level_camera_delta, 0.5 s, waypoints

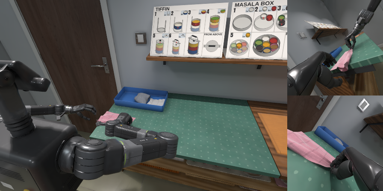R -171 704 746, 13 90 42, 26 -43 86, 0, tips 15 33 124, 23 45 124, 4 45 125, -13 47 122, -28 49 109. L -423 697 823, 65 76 2, -75 65 -13, 53, tips 15 -13 124, 21 -81 125, 4 -81 125, -12 -81 121, -27 -83 109. Base. Camera 1509, -4 55 83, 100 7 0

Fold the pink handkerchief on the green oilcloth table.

R500500500500500500501t501519493i497492496m501496498r500500500l500500500 L510490493495463517483t500491500i500509500m500509500r500509500l500508500 B500500500
